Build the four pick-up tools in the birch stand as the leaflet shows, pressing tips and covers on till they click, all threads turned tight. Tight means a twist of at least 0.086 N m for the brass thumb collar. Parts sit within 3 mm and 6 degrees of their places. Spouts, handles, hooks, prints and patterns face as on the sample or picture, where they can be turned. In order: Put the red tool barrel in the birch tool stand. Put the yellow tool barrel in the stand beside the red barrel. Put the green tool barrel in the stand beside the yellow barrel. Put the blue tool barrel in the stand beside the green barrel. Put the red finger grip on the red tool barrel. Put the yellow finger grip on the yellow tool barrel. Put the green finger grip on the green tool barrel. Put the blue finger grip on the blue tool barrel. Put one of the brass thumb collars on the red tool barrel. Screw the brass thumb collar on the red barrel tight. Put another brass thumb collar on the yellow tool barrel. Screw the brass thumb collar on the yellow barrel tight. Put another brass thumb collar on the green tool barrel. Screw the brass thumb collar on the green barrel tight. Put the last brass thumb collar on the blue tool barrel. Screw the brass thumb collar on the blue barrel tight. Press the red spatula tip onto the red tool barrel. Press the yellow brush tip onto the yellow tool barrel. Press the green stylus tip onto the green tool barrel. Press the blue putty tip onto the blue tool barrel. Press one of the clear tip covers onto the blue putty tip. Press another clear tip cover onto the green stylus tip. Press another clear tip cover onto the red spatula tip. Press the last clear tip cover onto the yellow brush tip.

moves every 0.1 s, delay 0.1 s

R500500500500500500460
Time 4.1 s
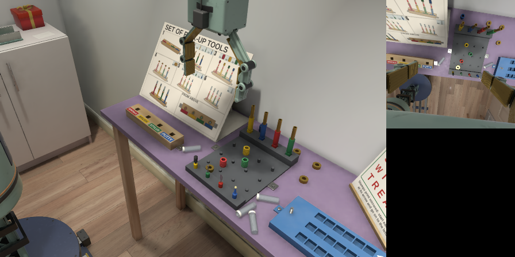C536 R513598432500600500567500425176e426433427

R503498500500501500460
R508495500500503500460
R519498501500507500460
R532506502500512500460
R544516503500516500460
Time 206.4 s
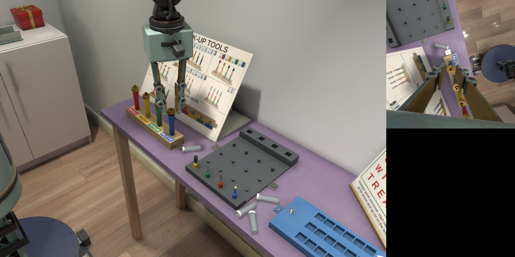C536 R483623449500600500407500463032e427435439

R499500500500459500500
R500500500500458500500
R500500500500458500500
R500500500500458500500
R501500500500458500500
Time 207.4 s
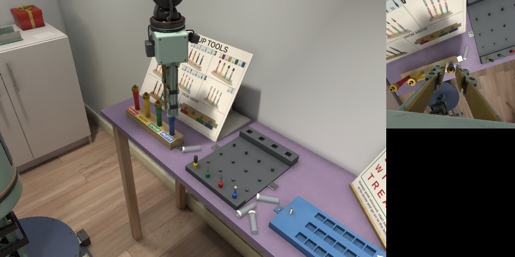C536 R484623448500600501533501406032e428435438

R500500500500458500500
R500500500500458500500
R500500500500458500500
R500500500500458500500
R500500500500458500500
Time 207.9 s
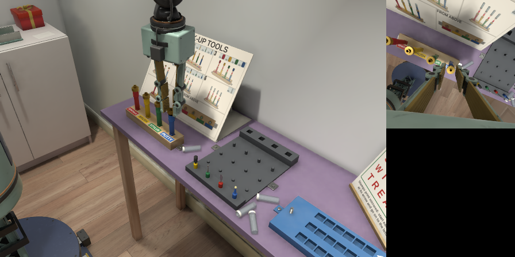C536 R483623448500600500586501448032e428435438

R500500500500458499500
R500500500500459499500
R500500500500459500500
R500500500500458500500
R500501500500458500500
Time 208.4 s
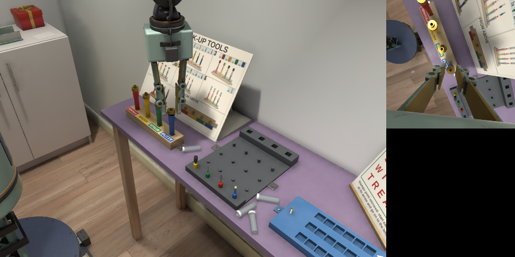C536 R483623448500600500596500529032e427435439

R499500500500458500500
R500500500500458500500
R500500500500458500500
R500499500500458500500
R500500500500458500500
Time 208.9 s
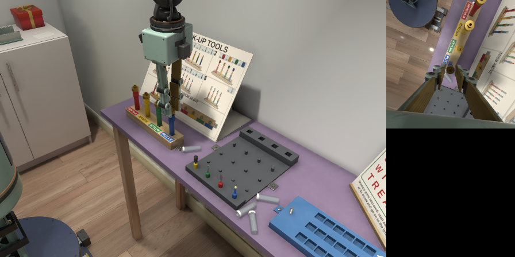C536 R483624448500600500549500587032e428435439

R500500500500469500500
R500500500500485500500
hold
R500500500500500500468
R500500500500501500500
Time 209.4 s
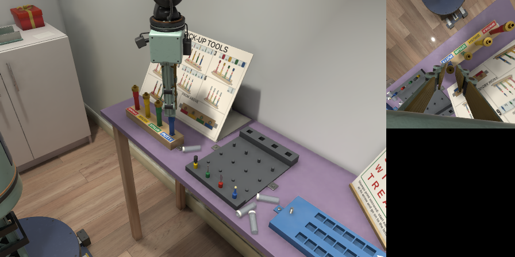C536 R483623448500600500506500600032e427435439

hold
hold
hold
hold
hold
hold
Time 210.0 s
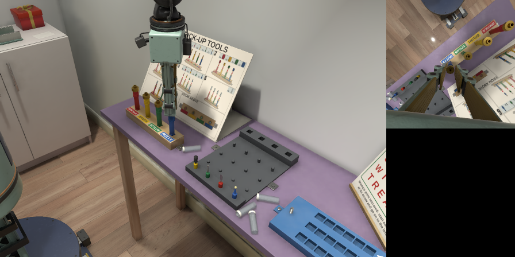C536 R483623448500600500507500600024e427435439

hold
hold
R500501500500517500500
R500502500500534500500
R500502500500542500500
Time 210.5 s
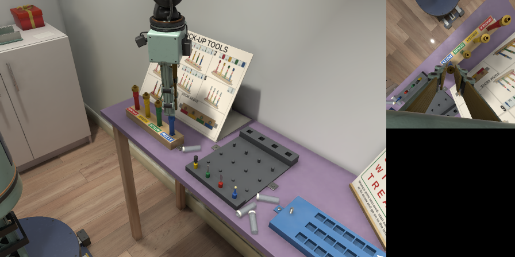C536 R483623449500600500515500599023e427435439

R500502500500542500500
R500502500500542500500
R500502500500543500500
R500502500500543500500
R500502500500543500500
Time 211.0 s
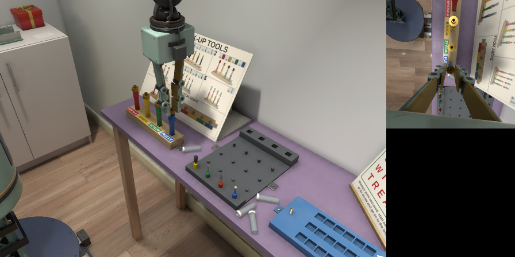C536 R484623448500600500584500554023e428435439

R500502500500542500500
R500502500500542501500
R500502500500542501500
R499502500500543500500
R499502500500543500500
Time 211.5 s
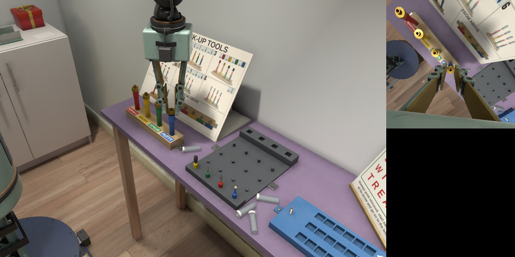C536 R484623448500600500598500481023e428435439

R499502500500542500500
R500502500501542501500
R500502500501542501500
R500502500501543501500
R499502501500543500500
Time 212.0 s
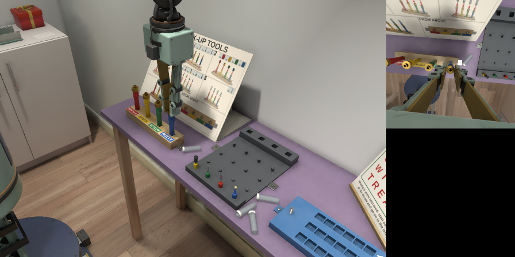C536 R484624448500600500558500419023e428435439

R499502501500543500500
R499502500500542500500
R500502500501542501500
R500502500501542501500
R500502500501542500500
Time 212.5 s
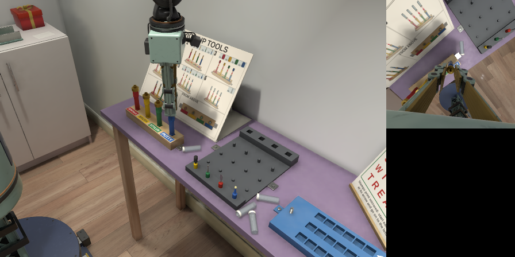C536 R484624448500600500485500401023e428435439

R500502500500542500500
R500502501500543500500
R500502501500543500500
R499502500501542500500
R499502500501542500500
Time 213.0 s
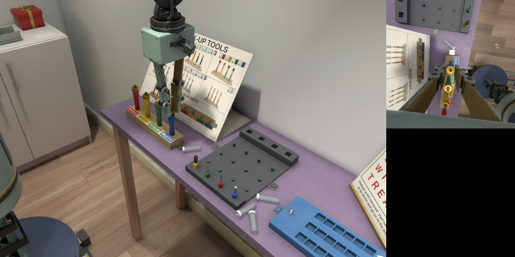C536 R484624448500600499421500439023e428436439

R500502500501543500500
R500502501500543500500
R500502500500542500500
R500502500500542500500
R500502500500543500500
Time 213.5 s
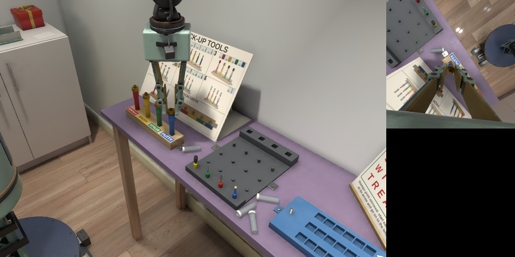C536 R483624448500600500401500511023e428435439

R500502500500543500500
R500502500500542500500
R500502500500542500500
R500502500500542500500
R500502500500537500510
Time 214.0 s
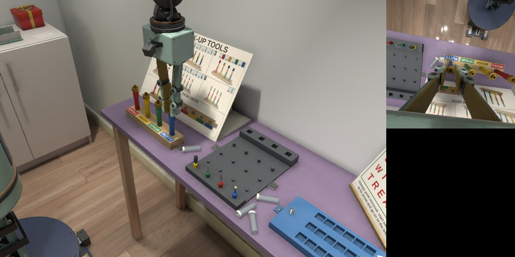C536 R484624448500600500436500577023e428436439

R500502500500522500508
R500501500500508500500
hold
R499499500500495500500
R500500500500479500500
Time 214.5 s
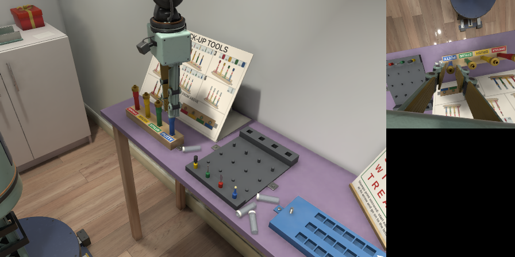C536 R484624448500600500459500591032e428436439

R500500500500465500500
R500500500500459500500
R500500500500458500500
R500500500500458500500
R500500500500458500500
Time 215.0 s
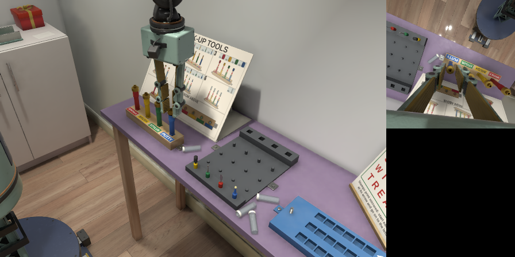C536 R483624448500600500417500555032e428436439

R500500500500458500500
R500500500500458500500
R500500500500458500500
R500500500500458500500
R500500500500458500500
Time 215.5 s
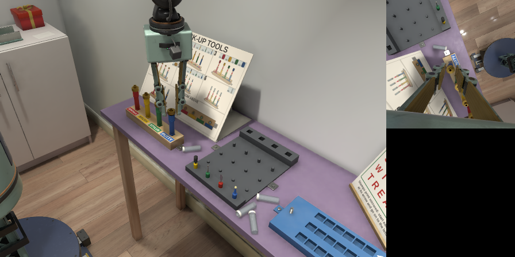C536 R483624448501600500403500474032e428436439

R500500500500458500500
R500500500500458500500
R500500500500458500500
R500500500500458500500
R500500500500458500500
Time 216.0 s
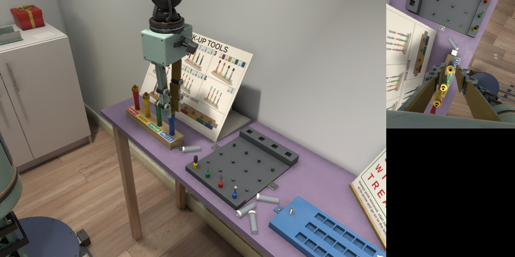C536 R483624448500600500448501414032e428435439

R500500500500458500500
R500500500499458500500
R500499500499458500500
R500500500500458500500
R500500500500458500500
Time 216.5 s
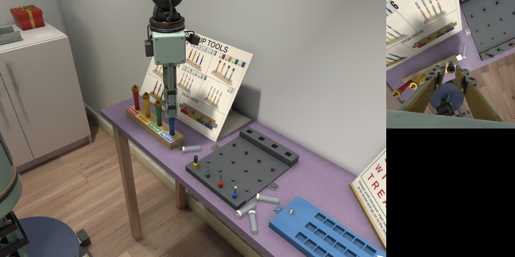C536 R483624449500600500523500403032e428436439

R500500500500458500500
R500500500500458500500
R500500500500458500500
R500500500500458500500
R500500500500458500500
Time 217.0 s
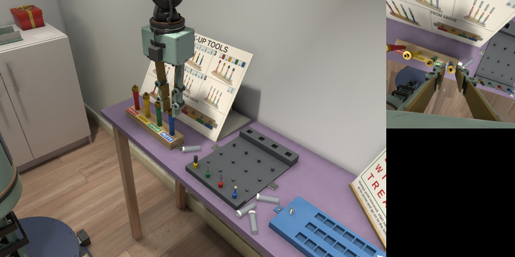C536 R483624448500600500584500446032e428436439

R500500500500458500500
R500500500500458500500
R500500500500458500500
R500500500500458500500
R500500500500458500500
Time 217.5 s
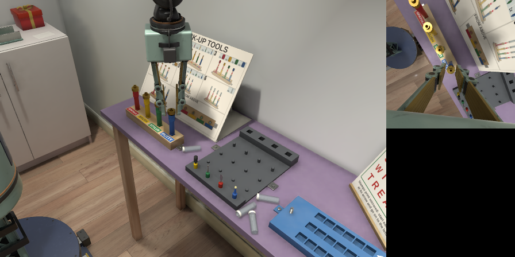C536 R483624448500600500599500512032e428436439

R500500500500458500500
R500500500500459500500
R500500500500459500500
R500500500500458500500
R500500500500458500500
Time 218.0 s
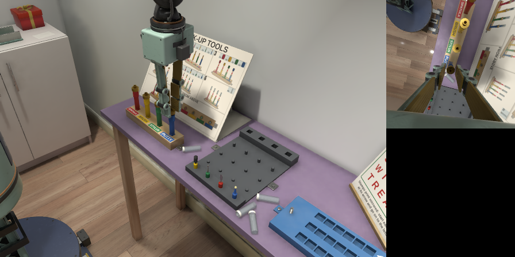C536 R483624448500600500558500582032e428436439

R500500500500458500500
R500500500500466500500
R500500500500482500500
hold
hold
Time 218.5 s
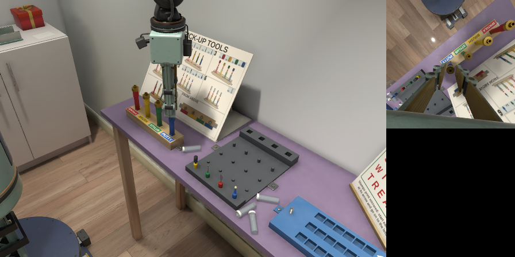C536 R483624449500600500507500600032e428436439

R500500500500500500469
hold
hold
hold
hold
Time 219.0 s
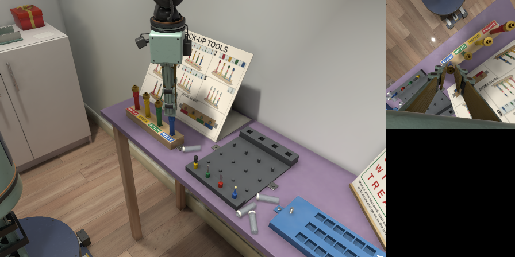C536 R483624448500600500506500600024e428436439

hold
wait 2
R500500500500517500500
R500500500500535500500
R500501500500542500500
R500501500500542500500
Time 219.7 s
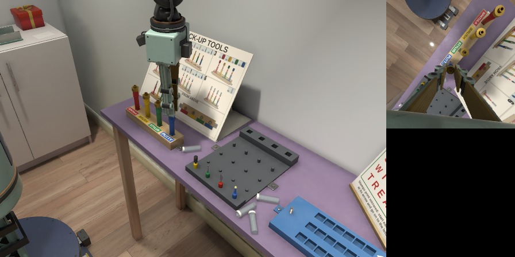C536 R483624449500600500538500593023e428436439

R500501500500542500500
R500501500500542500500
R500501500500542500500
R500501500500542500500
R500501500500542500500
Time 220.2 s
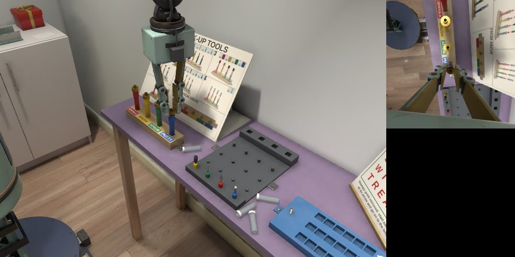C536 R483624448500600500591500541023e428436439

R500501500500542500500
R500500500500542501500
R500500500500542501500
R500501500500542501500
R499501500500542500500
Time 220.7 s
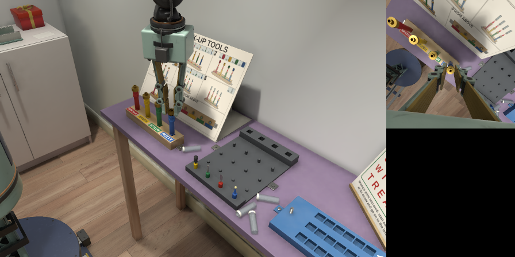C536 R484624448500600500594500466023e428436439

R499500500500542500500
R499500500501542500500
R500501500501541501500
R500501500501542501500
R500501500500542501500
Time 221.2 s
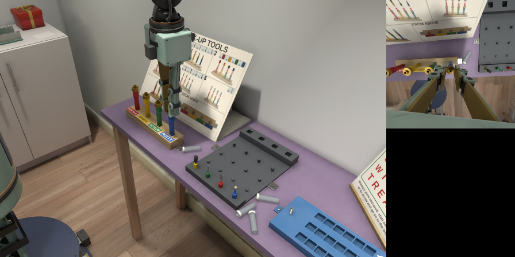C536 R484624448501600500544500410023e428435439

R500501501500542500500
R500501501501542500500
R500501500501542500500
R500501500501542500500
R500501500501542500500
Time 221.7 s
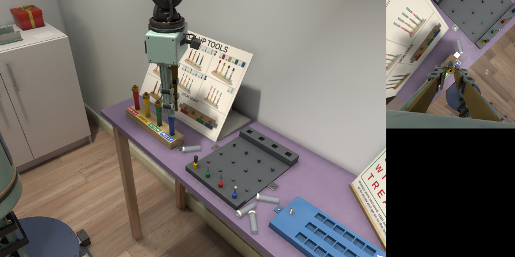C536 R484624448501600500470500405023e428436439

R500501501501542500500
R500501501501542500500
R500501501501542500500
R500501500500542500500
R500501500500542500500
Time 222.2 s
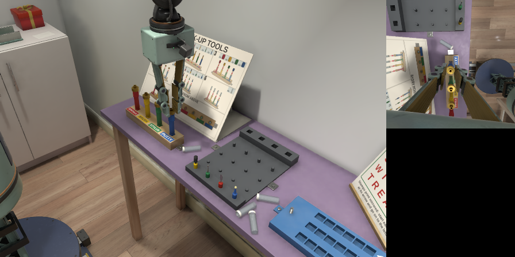C536 R483624448500600500416500446023e428436439

R500501500500542500500
R500501500501542500500
R500501500501542500500
R500501500500542500500
R500501500500542501500
